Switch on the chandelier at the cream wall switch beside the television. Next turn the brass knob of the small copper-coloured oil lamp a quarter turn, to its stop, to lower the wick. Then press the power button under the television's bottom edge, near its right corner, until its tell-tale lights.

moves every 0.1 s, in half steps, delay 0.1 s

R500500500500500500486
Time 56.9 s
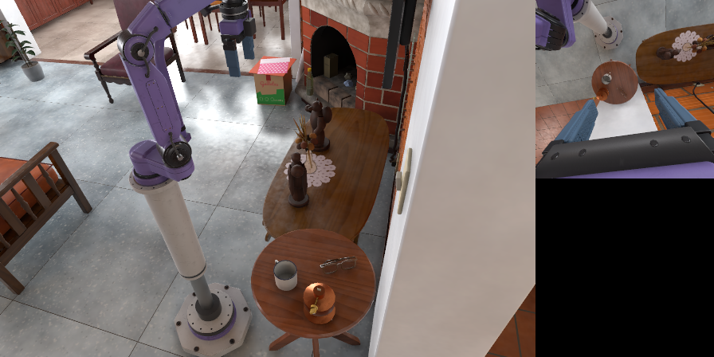C542 R470610484500600500532500595094e416577452

R510500485500500497500
R522502461498500493472
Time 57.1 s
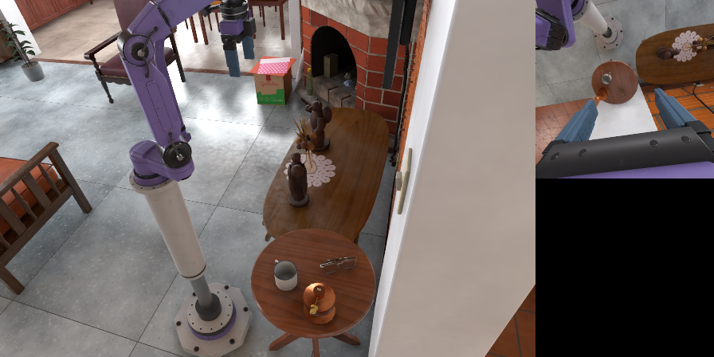C542 R471610482501600500532500595094e416577451

R535504438496500489500
R547506420494500485460
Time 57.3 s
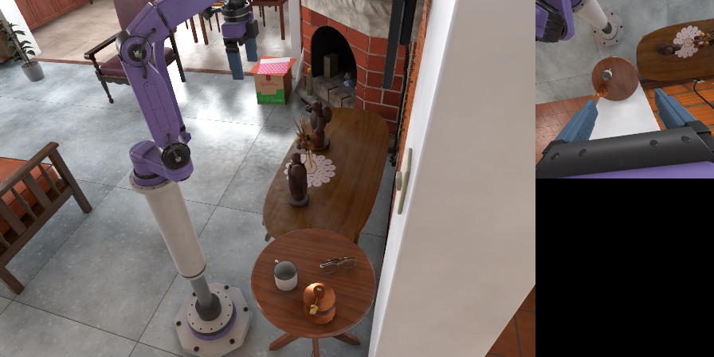C542 R475610476505600498532500595067e415577450

R556506409494500479485
R560504404492500475484
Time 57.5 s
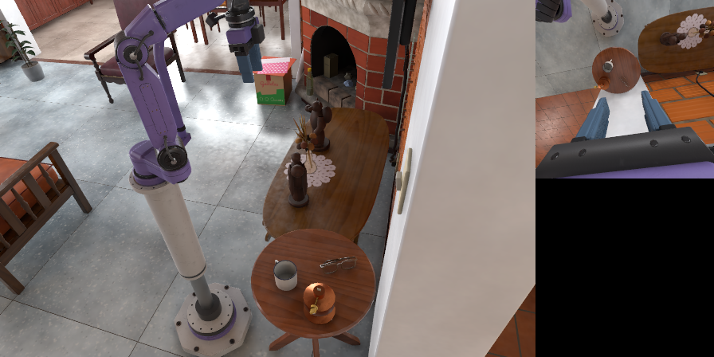C542 R481611466512599496532500595052e414577448

R561504403490500474500
R563506404490500474485
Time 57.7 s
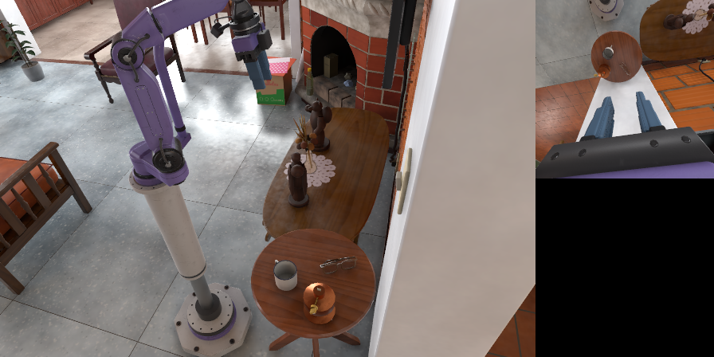C542 R486611458519598494532500595038e413577447

R564506405490500471500
R566504407488500470487
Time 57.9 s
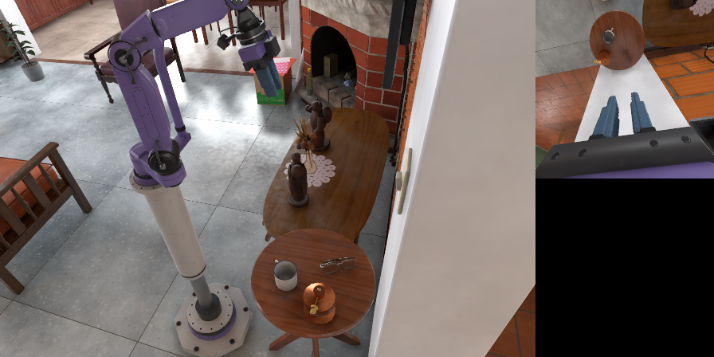C542 R495612444532594490532500595023e412577445

R567506408488500470500
R567506408490500471490
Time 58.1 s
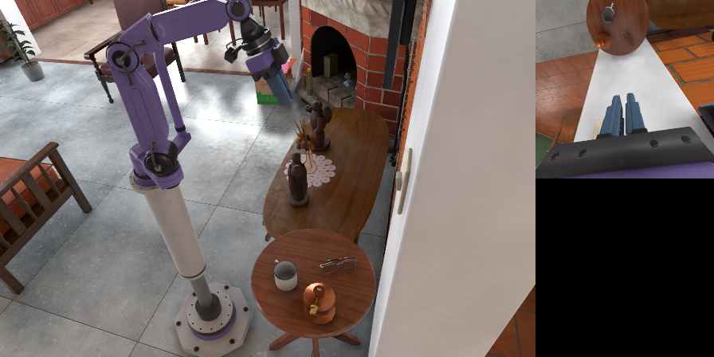C542 R502613434542590486532500595010e413577444

R569506409490500471500
R570506410491500470500
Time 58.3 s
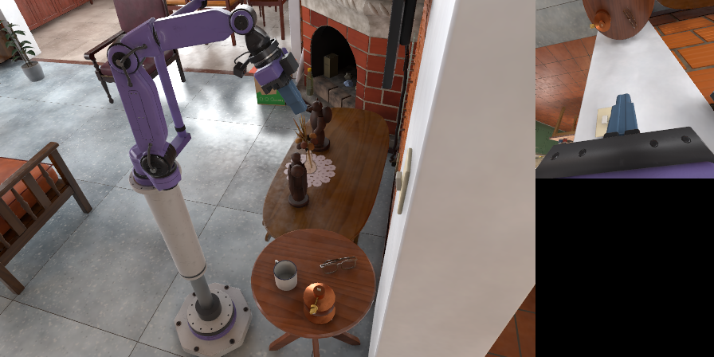C542 R510614424551584483532500595000e415577442

R572506414490500471500
R574506416491500472500
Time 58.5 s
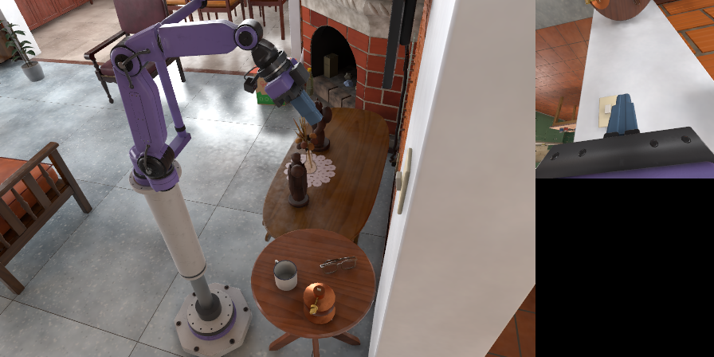C542 R518615414559578480531500595000e418578439

R574508418493500477500
R570510423494500479500
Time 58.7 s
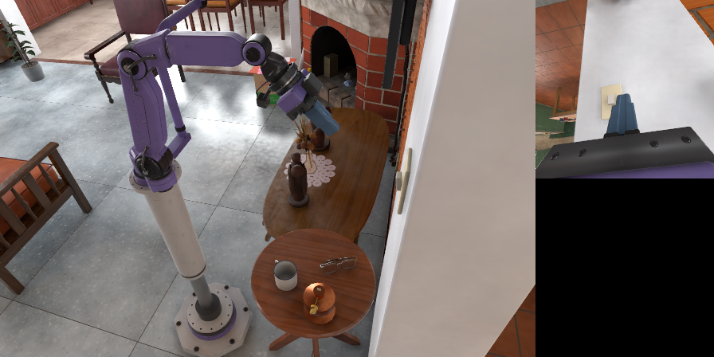C542 R526616405566572478531500595000e424579436

R559508437494500482500
R548506454496500486500
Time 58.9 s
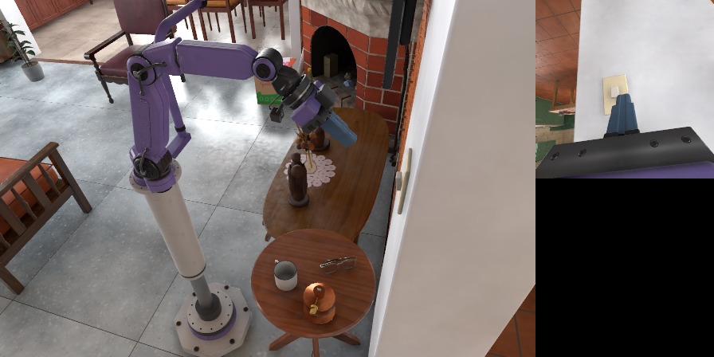C542 R531617399569568477531500595000e427580434

R530504473
R513502490
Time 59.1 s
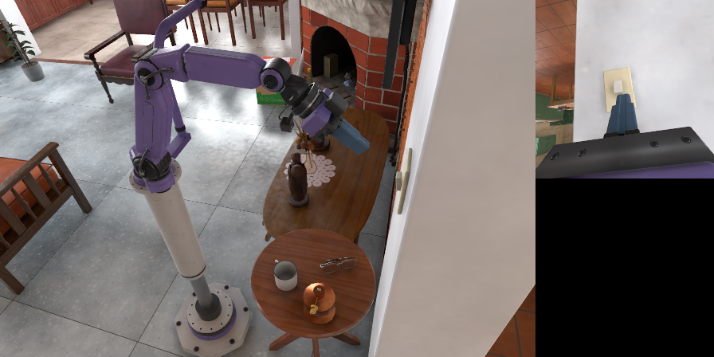C542 R536617394572565476531500595000e432583431

hold
hold
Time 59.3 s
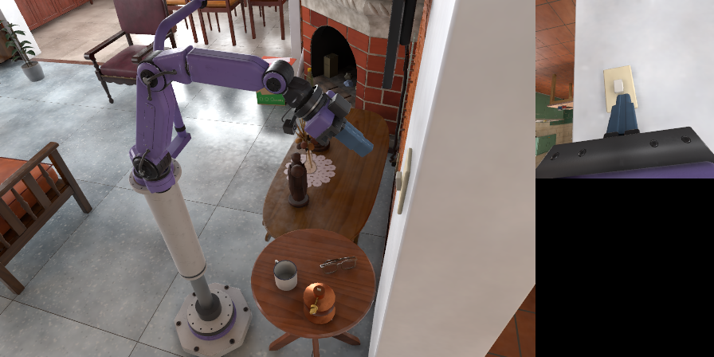C542 R537617393572565476531500595000e432583431

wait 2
R506518492e503508490
R514536483
